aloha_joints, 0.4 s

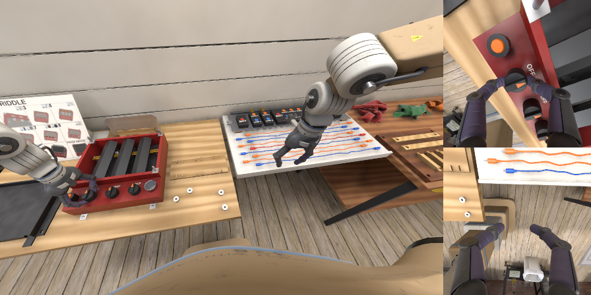R joints 125 37 -126 125 -64 15 -98, 327 -271 1049, -1 0 -100, -1 -100 0, 45, tips 0 -31 146, 0 30 146. L joints 100 54 -126 90 -62 6 -78, 378 442 920, -1 0 -100, 92 -39 -1, 30, tips 0 22 145, 0 -25 146. Torso joints 591. Base. Camera 92 -11 1456, 63 -10 -77, -15 -99 0
[1.742, 0.951, -2.204, 1.568, -1.081, 0.098, -1.362, 0.24, 0.000, 0.022, 0.145, 0.000, -0.025, 0.146, 2.183, 0.654, -2.202, 2.174, -1.110, 0.262, -1.703, 0.35, 0.000, -0.031, 0.146, 0.000, 0.030, 0.146, 0.591, 0.000, 0.000, 0.000]

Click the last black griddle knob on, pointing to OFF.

[1.735, 0.951, -2.204, 1.565, -1.074, 0.096, -1.363, 0.12, 0.000, -0.006, 0.132, 0.000, 0.017, 0.124, 2.184, 0.654, -2.202, 2.175, -1.111, 0.262, -1.702, 0.35, 0.000, -0.031, 0.146, 0.000, 0.030, 0.147, 0.591, 0.000, 0.000, 0.000]
